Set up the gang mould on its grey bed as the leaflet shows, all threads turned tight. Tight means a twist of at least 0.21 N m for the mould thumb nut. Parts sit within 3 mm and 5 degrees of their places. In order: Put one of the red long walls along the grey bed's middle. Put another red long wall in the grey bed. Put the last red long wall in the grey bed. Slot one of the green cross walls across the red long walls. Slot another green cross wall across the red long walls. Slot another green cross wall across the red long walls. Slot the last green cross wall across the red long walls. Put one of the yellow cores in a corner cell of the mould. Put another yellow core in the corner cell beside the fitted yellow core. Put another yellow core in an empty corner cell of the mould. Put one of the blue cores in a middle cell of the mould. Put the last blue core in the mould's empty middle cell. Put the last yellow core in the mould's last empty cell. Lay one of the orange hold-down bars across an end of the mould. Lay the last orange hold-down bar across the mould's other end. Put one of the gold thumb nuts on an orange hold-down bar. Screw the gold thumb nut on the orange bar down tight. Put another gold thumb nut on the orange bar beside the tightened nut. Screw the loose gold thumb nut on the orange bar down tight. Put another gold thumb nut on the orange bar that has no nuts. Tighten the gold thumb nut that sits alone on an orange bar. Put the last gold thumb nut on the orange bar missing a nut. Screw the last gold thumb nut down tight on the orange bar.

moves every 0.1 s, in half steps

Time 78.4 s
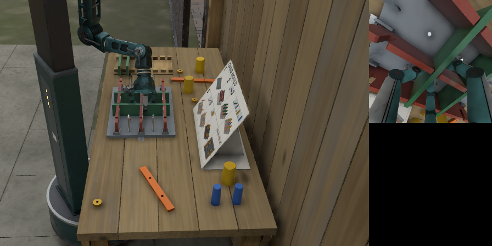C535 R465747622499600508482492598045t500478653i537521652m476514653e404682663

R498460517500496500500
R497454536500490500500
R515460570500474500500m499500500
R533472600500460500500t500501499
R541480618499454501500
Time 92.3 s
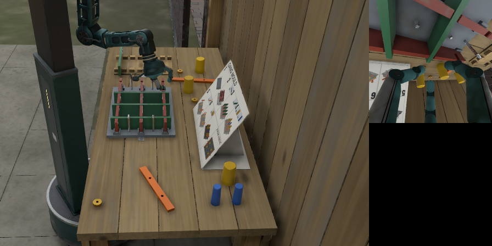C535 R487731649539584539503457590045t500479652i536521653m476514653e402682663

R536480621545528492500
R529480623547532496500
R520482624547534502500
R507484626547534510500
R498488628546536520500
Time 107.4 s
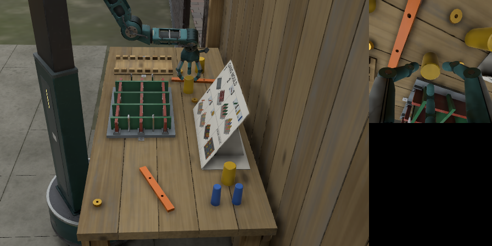C535 R515743684500600500496500400058t500463653i532519653m468519652e450674662

R501524501
R500518500
R500512500
R500508500
R500504500
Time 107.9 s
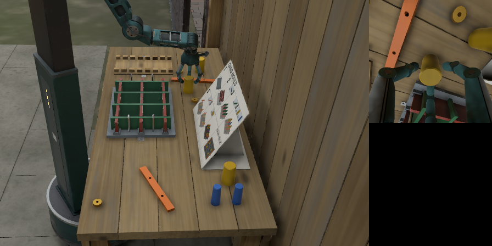C535 R516747685500600500496500400058t500463653i532519653m468519652e451673662

hold
hold
Rt500506500i495497500m504498500
hold
Rt500506500m504498500
Rt500506500i495497500m504498500
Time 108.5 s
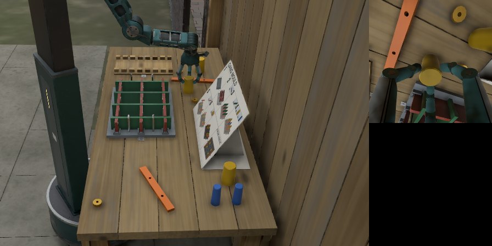C535 R516747685500600500496500400048t500469653i528516653m471517652e451673662

Rt500506500i495497500m504498500
Rt500500499i498499500m504498500
Rt500499499i500500499m504498500
Rt500511496i488493495m510494496
Rt500522492i476486488m521488490
Rt500528487i468481481m529483483
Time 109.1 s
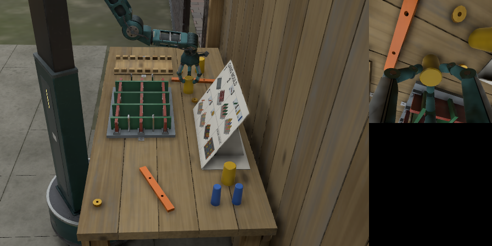C535 R516747685500600500496500400041t500472652i526515652m475514652e451673662

R500488500t500527488
R499468499t500526488
R488444495i469482482
R471424490500502500500
R445422483500504500500
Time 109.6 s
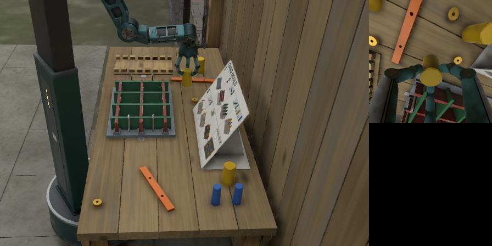C535 R511734683501600500495500400040t500473652i525515652m476514652e446676662

R419432473500506500500
R399448465500508500500
R391462463499510501500
R388474460500512503500
R386482459500512503500
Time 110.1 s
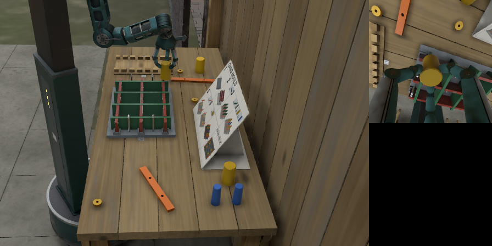C535 R484722673501600500486500401040t500473652i525515652m476514652e420682659

R385490460499510501500
R385494460499510501500
R385502460499510501500
R388514460499508501500i470481482
R406534466500508500500i470481482
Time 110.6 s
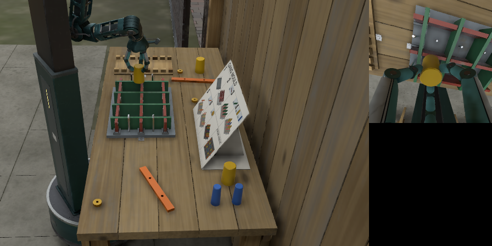C535 R453723662501600500477500403040t500473652i525515652m476514652e391680667

R435558479i470481482
R464566489499502501500i470481482
R487554494i470481482
R497534497i470481482
Ri470480482
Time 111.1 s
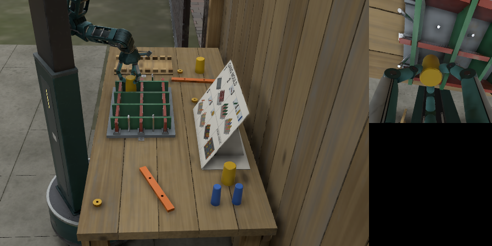C535 R446736660501600500476500403040t500473652i525515652m476514652e384677675

Ri470480482
Ri470480482
Ri470480482
Ri470480482
Ri470480482
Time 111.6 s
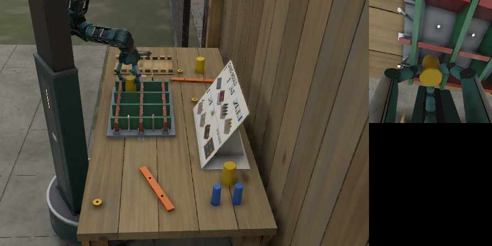C535 R446736660501600500476500403040t500473652i525515652m476514652e384677675

Ri470480482
R500500500i470480482
R500502500i470480482
R501504499501500501500i470480482
R503506500i470480482
R501510501i470480482
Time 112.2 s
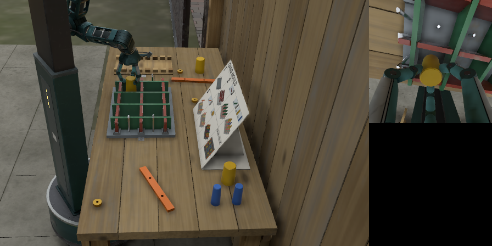C535 R447737660500600500476500403040t500473652i525515652m476514652e385677675

R500514500i470480482
R499518499501500499500i470480482
R500518500i470480482
R500518500i470479482
R500516500i471479482
